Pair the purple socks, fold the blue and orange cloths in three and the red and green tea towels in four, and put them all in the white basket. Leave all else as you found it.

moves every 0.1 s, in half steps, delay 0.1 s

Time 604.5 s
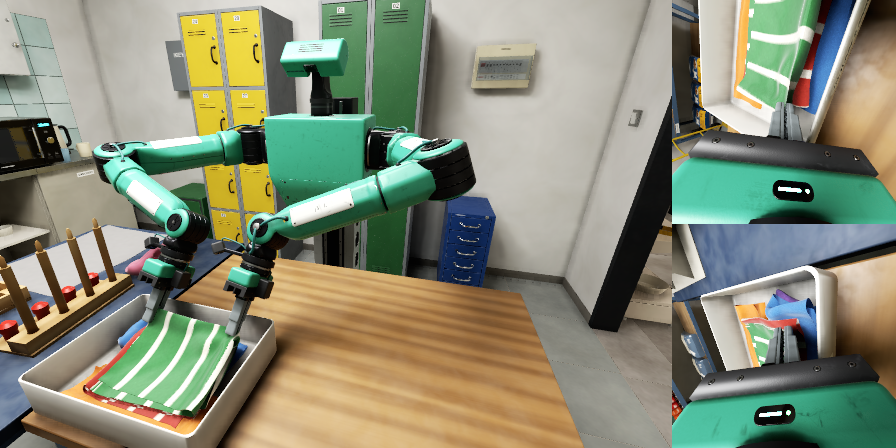C522 R397610392466582454519555581003e348540475 L446609380467582454519554582002e551529400

hold
hold
R502498504503500499500
R502500504506498499500 L502500501503498499500
R502500501507498497500 L503502502507498497500
R502502501509500497500 L502504504509500497500
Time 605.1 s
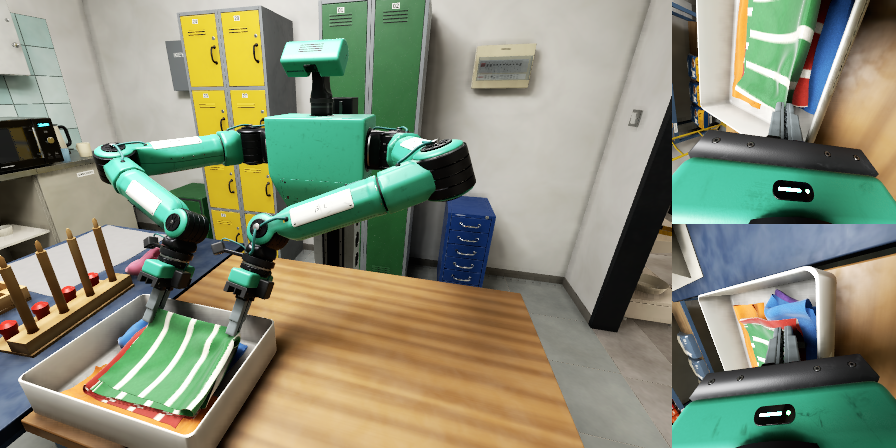C522 R397611392466583456519552583003e348540475 L446610380468583455519553583002e551529400

R502502501511500498500 L502504504511500498500
R503502502511498498500 L502504504513498499500
R503500502511498498500 L502504504511498498500
R502500501509498497500 L502504504509500497500
R502500501507500497500 L502502504507500497500
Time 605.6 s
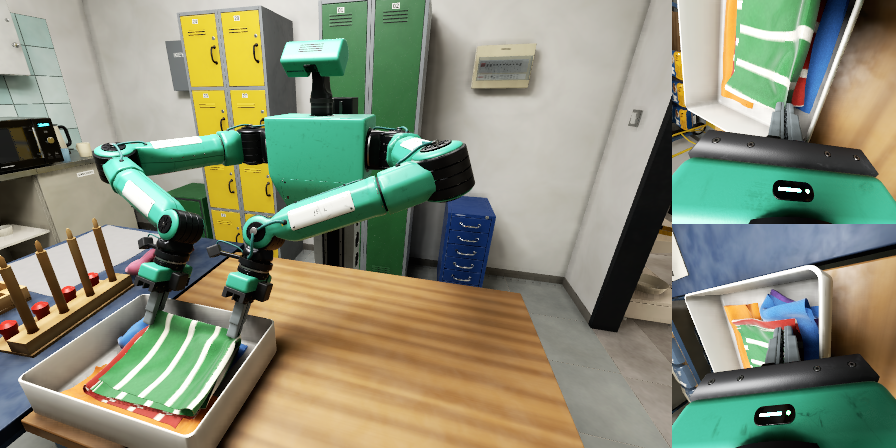C522 R397611392469588464520543588003e349540474 L446611381470588463520543588002e550529400

R501500503506500499500 L502500504506500499500
hold
L502500501
hold
hold
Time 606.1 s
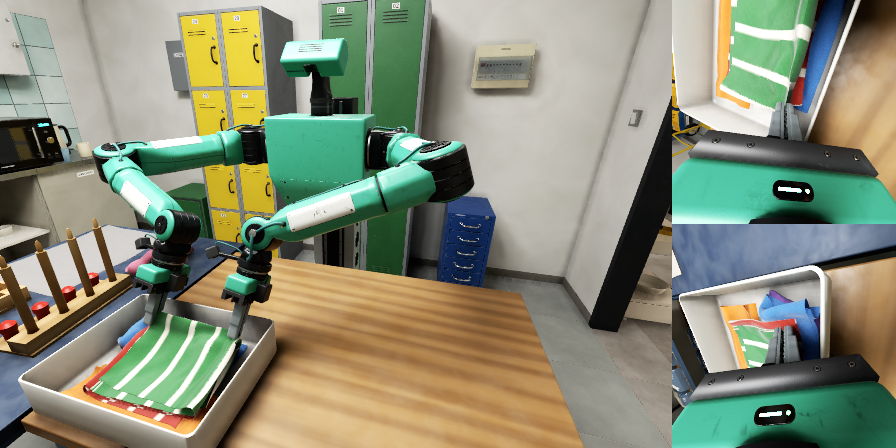C522 R397612392469589467520540589003e349540473 L446612381471589466520540589002e550530400

hold
R503494502500500500523 L502492501500500500514
R503490502 L504488501
R504484501 L504484501
R506478502 L506480502
R508476506 L506476502
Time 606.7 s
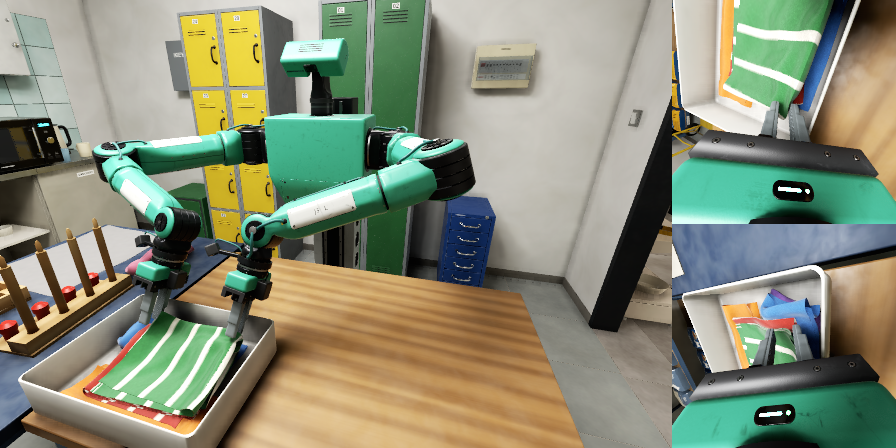C522 R398610392470589467520540589026e349539473 L447610381471589466520540589016e551529400

R507474507 L507476505
R509474508 L507476507
R510476510 L509476508
R511478512e500484500 L509478508
R510478514 L509480508
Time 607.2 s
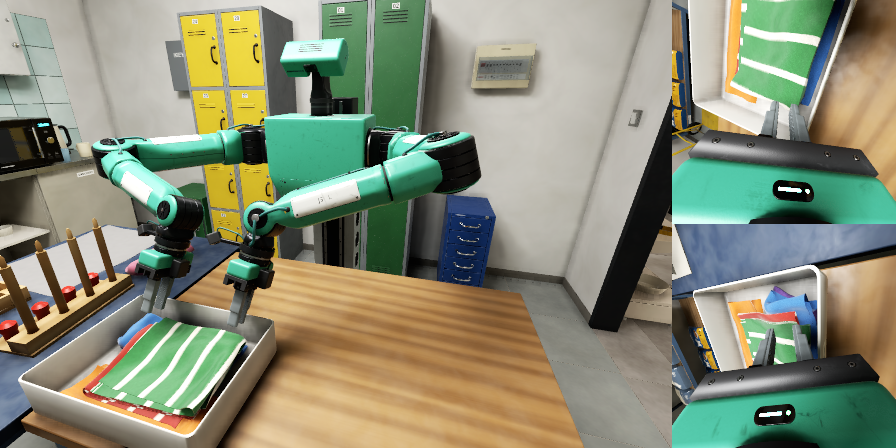C522 R400604394470589467520540589026e349536473 L448604382471589466520540589016e553526400

R508480513 L508482510
R506484512 L506486509
R506488509 L504488508
R505492506
R504494505 L502496504
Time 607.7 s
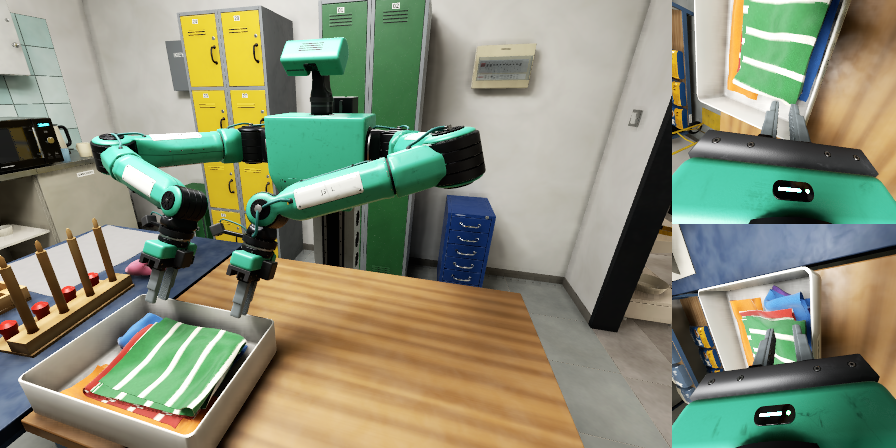C522 R401600396469589467520540589026e349533474 L449600384471590466520540589016e555523401

R503496502
hold
hold
R501488506500500500540 L504488505500500500540
R502478508500500500540 L506478509500500500540
R504464512501498498540 L511466512501500498540
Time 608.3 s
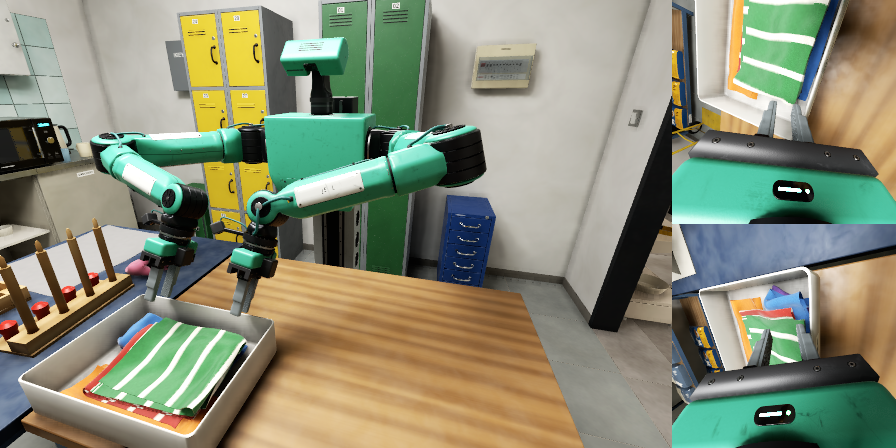C522 R401598397470589467520540589047e348533474 L450599384471590466520540589033e555523401

R505458518502498497540 L514458515502502497540e510470507
R504450522504498498536e495476511 L516450519504502498540
R505448525504498498500 L521448522504502498527
R507448529505498496500 L529450522504498498500
R508454535505496496500 L535454524504496498500
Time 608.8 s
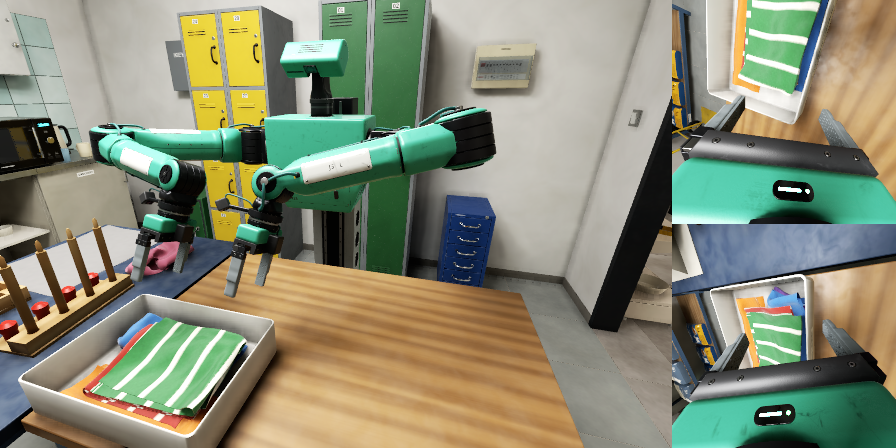C522 R402587402472591468519537591110e346528478 L454587389473591469522538590110e560515403

R511458537506492499500 L537458523505492496500
R514462539506490499500 L543460522506488499500
R518466537506488499500 L546464522506488499500
R520468538506488499500 L551466521506488499500
R523472540506490499500e496482509 L551470521506488499500e541482514
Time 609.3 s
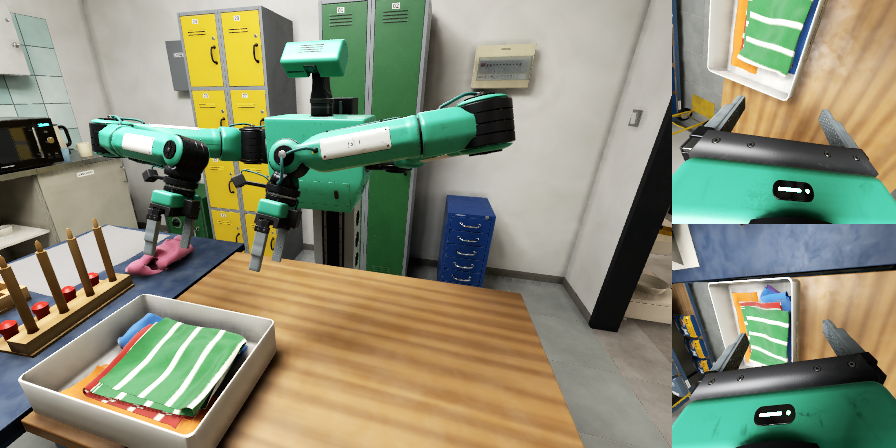C522 R405576412476593471512533594110e344523482 L465577394476593471514533593110e569509406

R523476540504490498500 L554474520506488499500e542482517
R525478541504492498500 L555478519506488499500
R525484541506492499500 L555480519506490499500
R524486536504492501500 L549484517504492498500
R520490531503494499500 L541490514503492499500
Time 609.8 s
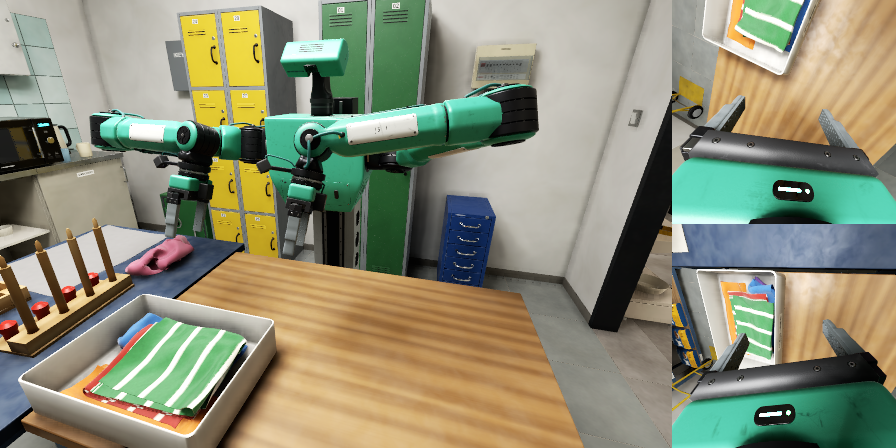C522 R411571422480594473504529596110e343520485 L479571399480594473505529596110e581506410

R515494525501496498500 L531494512503494499500
R510496517501496498500 L523496509
R506498509 L511496505501498498500
hold
hold
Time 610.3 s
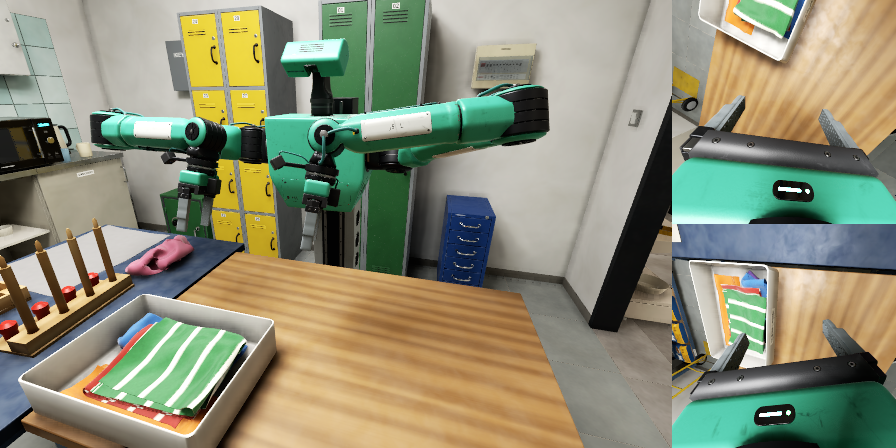C522 R414570426482595473501528596110e343519485 L485569401482595474501527596110e588506413

hold
hold
R501498503
hold
hold
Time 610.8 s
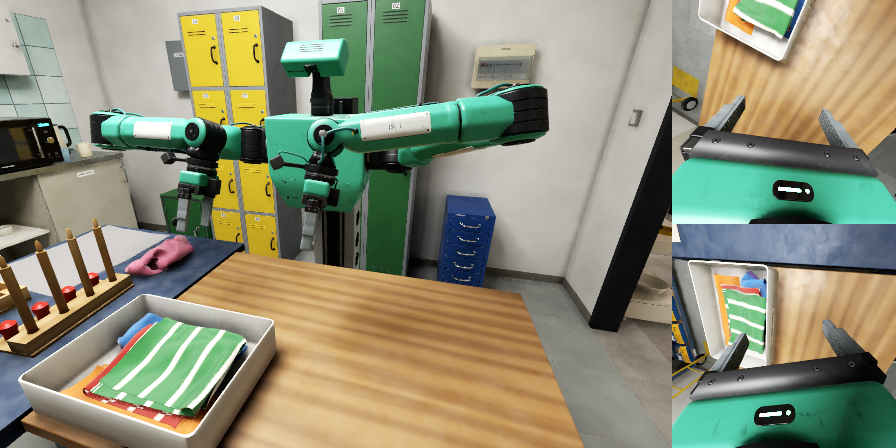C522 R414570426482595473501528596110e343519485 L485569401482595474501527596110e588506413

hold
hold
hold
hold
hold
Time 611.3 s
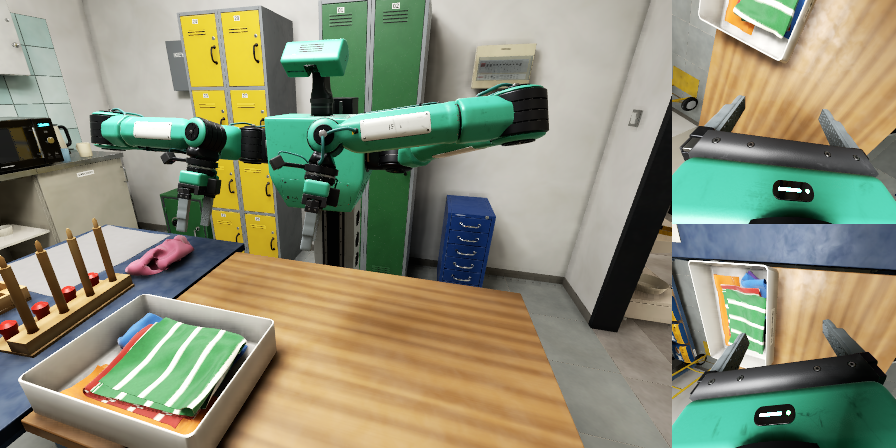C522 R414570426482595473501528596110e343519485 L485569401482595474501527596110e588506413

done
